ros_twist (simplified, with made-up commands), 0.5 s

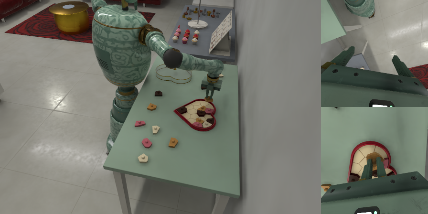R 172 -608 952, 0 1 -100, 39 -92 -1, 13. L 334 299 1220, 0 0 -100, 0 100 0, 110. Base. Camera -805 -1167 1842, 53 52 -67, 71 -70 1

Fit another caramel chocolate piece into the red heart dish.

right_twist: {linear: {x: -0.144, y: -0.119, z: -0.025}, angular: {x: 0.01, y: -0.01, z: 0.13}}
right_gripper: {position: 0.000}
left_twist: {linear: {x: 0.000, y: 0.000, z: 0.000}, angular: {x: 0.00, y: 0.00, z: 0.00}}
left_gripper: {position: 0.110}
cmd_vel: {linear: {x: 0.000, y: 0.000}, angular: {z: 0.000}}
